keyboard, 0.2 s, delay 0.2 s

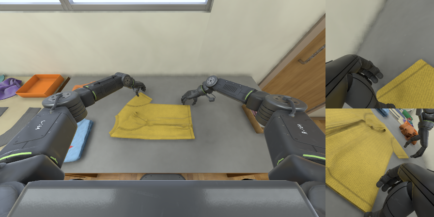R 171 571 444, -5 100 0, -100 -5 7, 47, tips 13 10 104, 18 69 105, 3 70 105, -11 70 102, -24 72 91. L -156 569 542, -1 100 -2, -56 -2 -83, 48, tips 13 -9 104, 18 -70 106, 3 -70 105, -10 -71 102, -22 -69 93. Base. Head 0 54. Camera 1384, 0 82 58, 100 0 0

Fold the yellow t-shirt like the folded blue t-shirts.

-
